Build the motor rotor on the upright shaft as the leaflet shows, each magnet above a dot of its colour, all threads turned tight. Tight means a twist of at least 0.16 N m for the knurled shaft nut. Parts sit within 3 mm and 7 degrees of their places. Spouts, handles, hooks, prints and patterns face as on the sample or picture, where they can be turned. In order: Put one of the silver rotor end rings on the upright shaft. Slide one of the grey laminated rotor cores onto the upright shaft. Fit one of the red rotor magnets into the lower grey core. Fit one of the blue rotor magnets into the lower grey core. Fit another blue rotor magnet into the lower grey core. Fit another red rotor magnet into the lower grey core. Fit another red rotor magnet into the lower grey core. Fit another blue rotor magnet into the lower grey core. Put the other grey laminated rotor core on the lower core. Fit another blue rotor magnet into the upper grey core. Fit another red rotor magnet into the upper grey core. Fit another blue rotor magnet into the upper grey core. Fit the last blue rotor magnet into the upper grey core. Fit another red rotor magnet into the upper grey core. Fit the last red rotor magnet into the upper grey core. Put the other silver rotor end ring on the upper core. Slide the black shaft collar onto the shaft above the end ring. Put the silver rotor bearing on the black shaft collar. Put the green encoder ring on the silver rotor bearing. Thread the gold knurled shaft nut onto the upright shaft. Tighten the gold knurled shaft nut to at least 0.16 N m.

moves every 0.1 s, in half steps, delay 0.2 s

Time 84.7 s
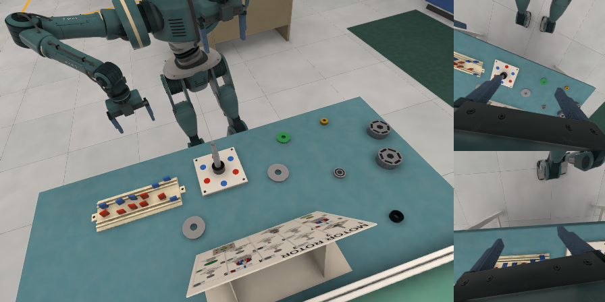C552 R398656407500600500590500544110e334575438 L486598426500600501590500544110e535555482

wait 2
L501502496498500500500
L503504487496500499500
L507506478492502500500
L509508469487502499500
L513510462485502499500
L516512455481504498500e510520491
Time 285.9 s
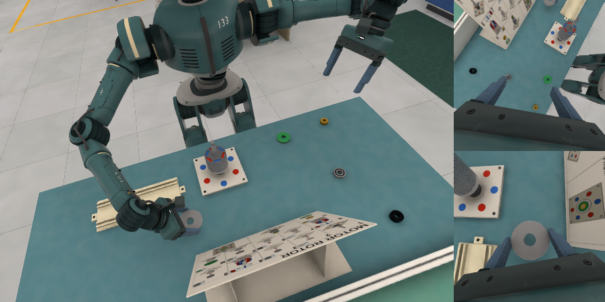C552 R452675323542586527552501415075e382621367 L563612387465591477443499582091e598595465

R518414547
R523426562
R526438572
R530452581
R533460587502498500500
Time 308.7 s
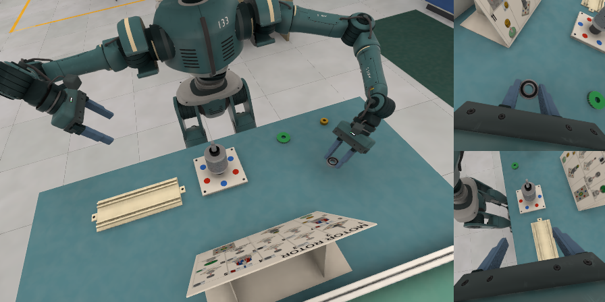C552 R408613362548586515529501404091e339597407 L561673366446577466447500585036e597611457

L397460509
L397462509
L399462508
L397460509
L397460509
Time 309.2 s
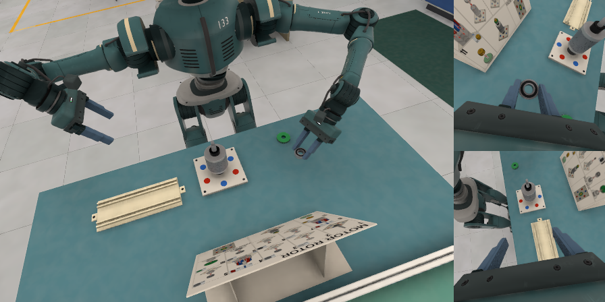C552 R408613362548586515529501404091e339597407 L530660369446577466447500585036e596608453

L398462510
L398462510500500502500e481488441
L397460509e475484432
L397462509e470484427
L400462510e461484423
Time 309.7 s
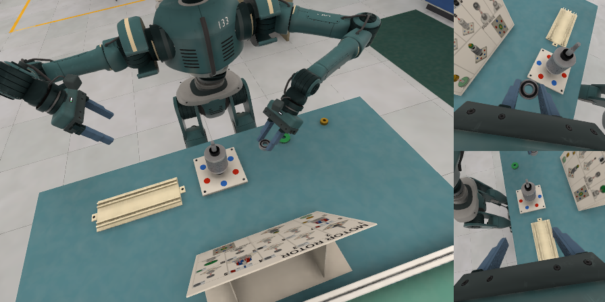C552 R408613362548586515529501404091e339597407 L505651371446577466447500585036e592605438

L400464510e454482421
Re499498502 L400466510
L403476509
L412488509
L442510506500500502500
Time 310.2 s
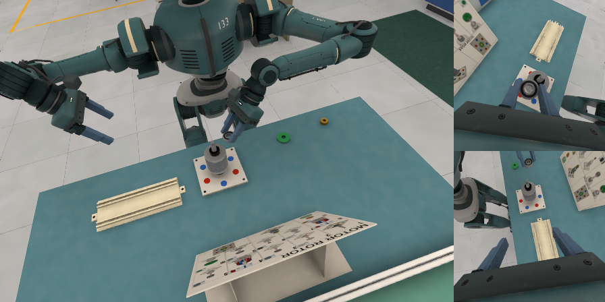C552 R408613362548586515529500404091e339597407 L477642373446577466447500585036e578599417

L471522501
L494518499
hold
L500500502
hold
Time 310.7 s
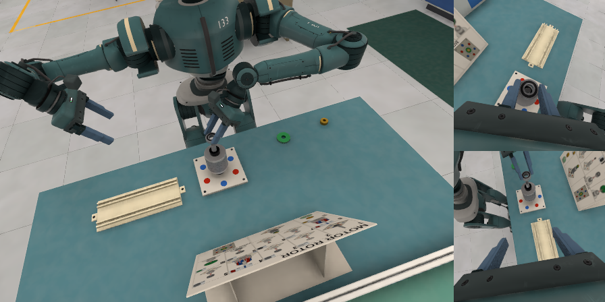C552 R408613362548586515529501404091e339597407 L469645374445577466447500585036e572602411

L500502500
L498508500
L496516501
L498522500
L500524500
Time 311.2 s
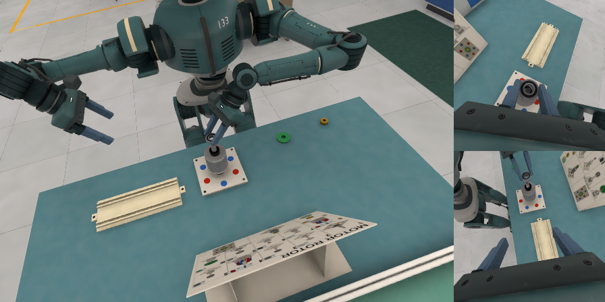C552 R408613362548586515529501404091e339597407 L469647374445577466447500585036e572603411

L500526500
L500526500
L500522500
L500518500
L500514500
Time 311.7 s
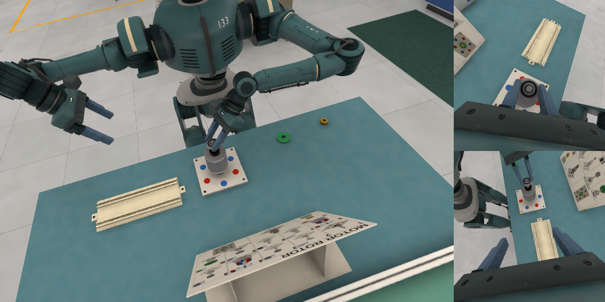C552 R408613362548586515529501404091e339597407 L469654374445577466447500585036e572608411

L500514500
L500518500
L500524500
L500530500
L500536500
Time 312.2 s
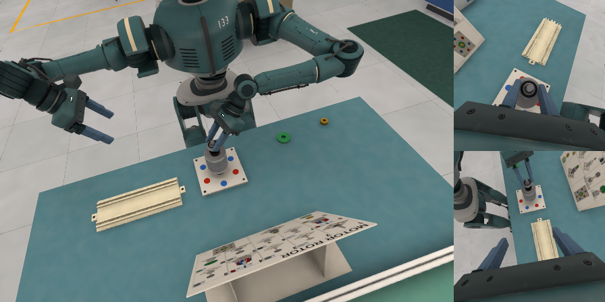C552 R408613362548586515529500404091e339597407 L469654374444576465447500585036e572609412

L500540500
L500544500
L500544500
hold
hold
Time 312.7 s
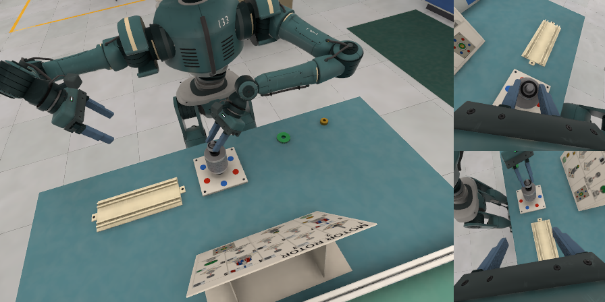C552 R408613362548587515529500404091e339597407 L469655374443574464448501585036e573611412

L500542500
L500546500
L500548500
L500548500
L500550500
L500548500
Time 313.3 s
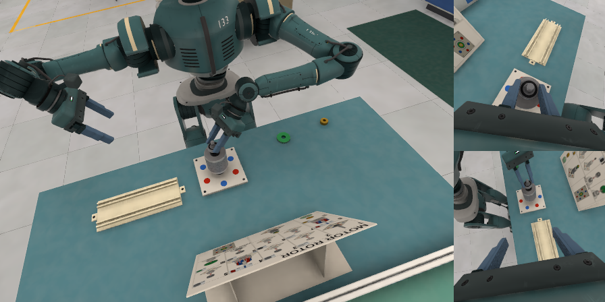C552 R408613362548587515529500404091e339597407 L469657375443574464448501585036e573612413

L500544500
hold
hold
L502536500
L502528500
L500520500
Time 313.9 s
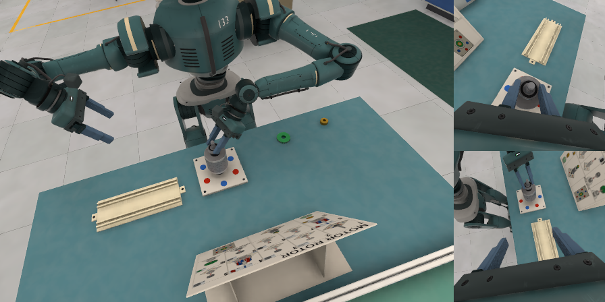C552 R408613362548587515529500404091e339597407 L469658374443574464448501585036e573613413

L500512500
L500504500
L500498500
Le497486495
L500498500501500498500
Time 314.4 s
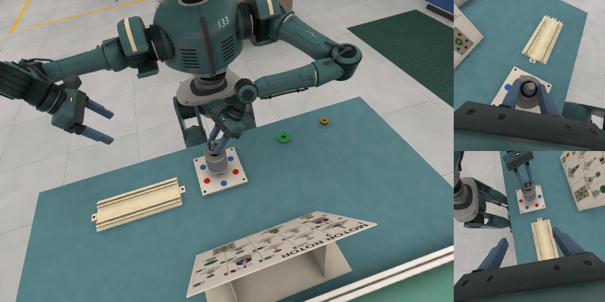C552 R408613362548586515529501404091e339597407 L469658375445576466447500585036e572612412

hold
hold
L500498500500500500518
hold
hold
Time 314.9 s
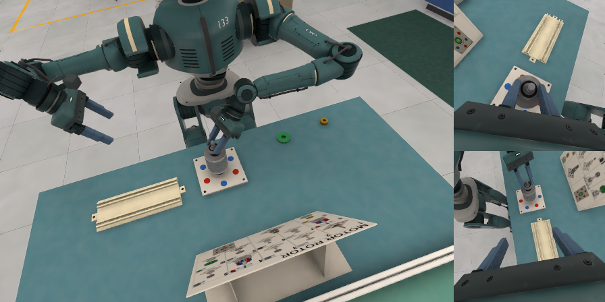C552 R408613362548586515529501404091e339597407 L469658374445577466447500585038e572610411

hold
hold
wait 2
L509492504
L524484513500502500521
L547494526500506500500
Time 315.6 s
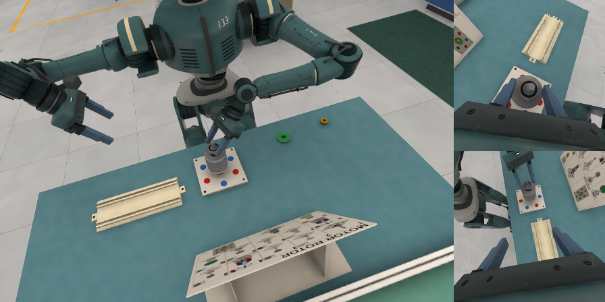C552 R408613362548586515529501404091e339597407 L469658375446577467447499585054e572610412

L569510537500508500500
L581522544500510500500
L583530546500510500500
L585532545500510500500e557488597
L585532545500510500500
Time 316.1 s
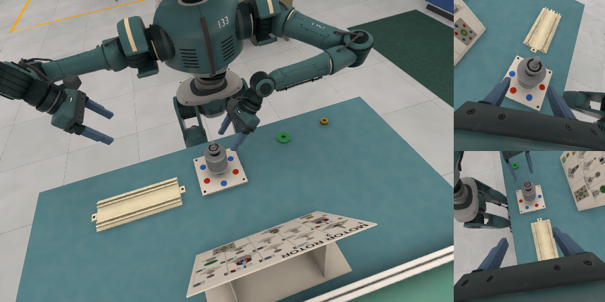C552 R408613362548586515529501404091e339597407 L485659383443577470453500588075e587609430

L585532543500510498500
L585534545501510498500
L585532545502510500500
L585534545500510500500
L583534544500512498500
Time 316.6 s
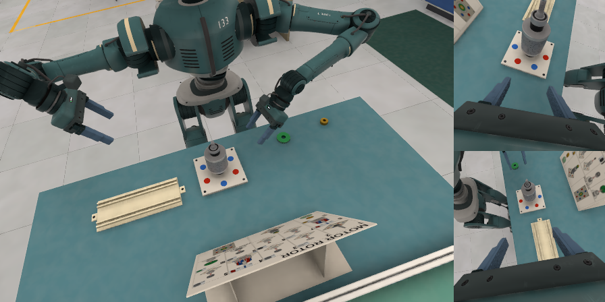C552 R408613362548586515529501404091e339597407 L509668396441577475461499592075e597606459

L583536544500512498500
L575538539500510498500
L566540535500508498500
L544538522500506500500
L523532511
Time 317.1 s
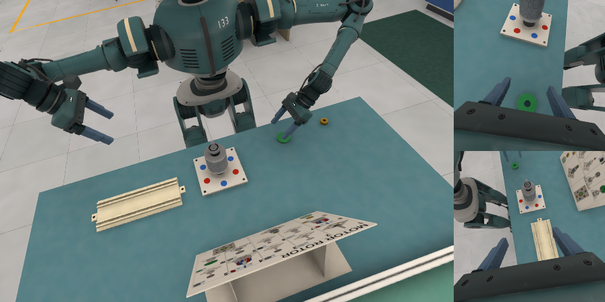C552 R408613362548586515529501404091e339597407 L530677407439577481469499595075e598604479

L509518504
hold
hold
L494512499
L488524501500500500490
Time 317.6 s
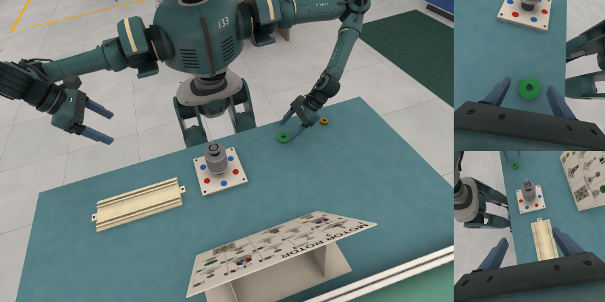C552 R408613362548586515529501404091e339597407 L535682410438577482471499596075e597604479

L486532503
L490534502
L494532501
L498524500
L500514500
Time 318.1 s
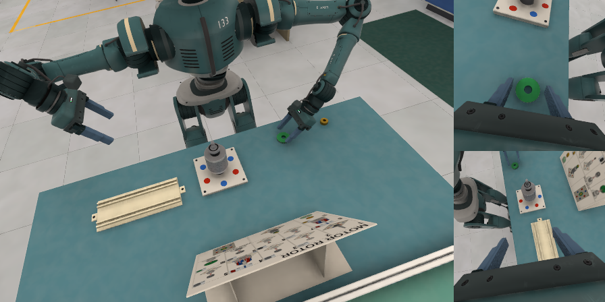C552 R408613362548586515529501404091e339597407 L532690410438577482471499596065e598607475

hold
hold
L500500500500500498460
L500500500500500498460
L500500500500500500460
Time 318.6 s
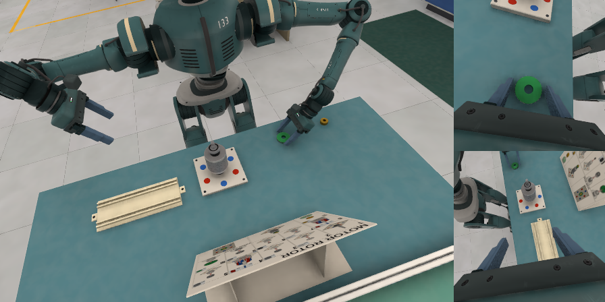C552 R408613362548586515529501404091e339597407 L532692410438577482471499596065e598608474

L500500498500500500460
L500500498500500500460
L500500500500500500490
L500500500500500500490
L500500500500500500490
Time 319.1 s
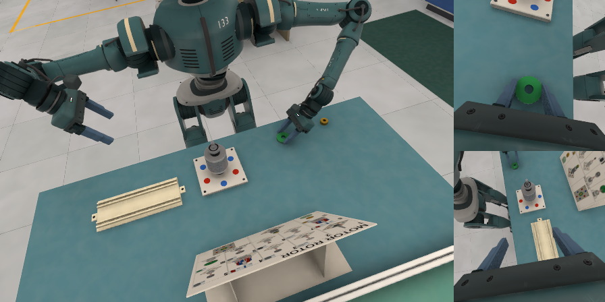C552 R408613362548586515529501404091e339597407 L532692410439577482471500596049e598608474

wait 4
L498482500
L496462499
L486440491
L471426484
L452422473500498502500e503488479
L438428466500496502500e503490454
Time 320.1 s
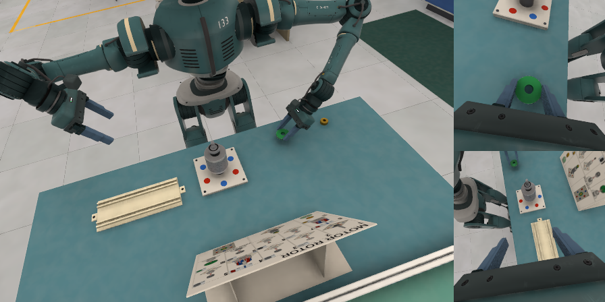C552 R408613362548586515529501404091e339597407 L530682409439577482471500596049e598605476

L428436460500496500500
L424444457500494500500
L421448455
L419448456500496502500
L421450455499494502500
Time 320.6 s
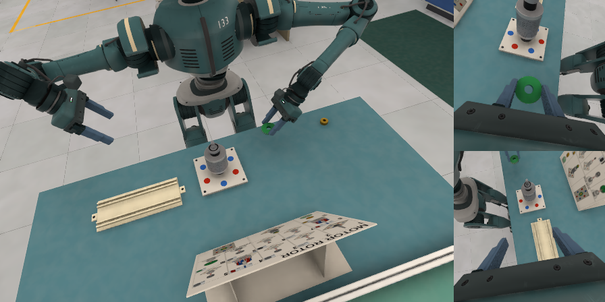C552 R408613362548587515529501404091e339597407 L512664399440577480467499595049e597604458

L421450455499494502500e467482399
L421450455500494502500
L422452457
L422452457500496500500
L421454455500494500500
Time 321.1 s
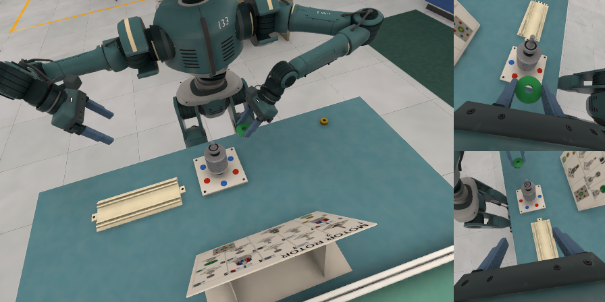C552 R408613362548587515529501404091e339597407 L490651386441577477463499593049e588599431

L426466458500494502500
L431480461499496502500e444486438
L455502474498498500500e461494460
L481518488500498500500e481506482
L495516497
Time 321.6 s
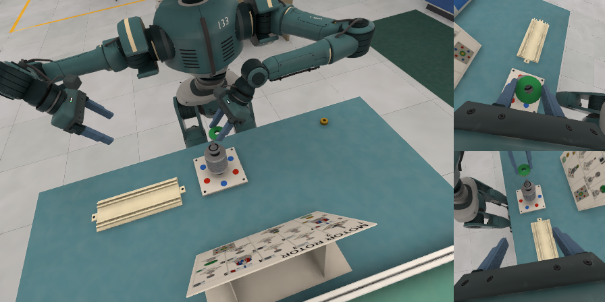C552 R408613362548586515529501404091e339597407 L470642375441577475460499591049e573595412

hold
L500502500
hold
L500502500
L498508500
L496516501
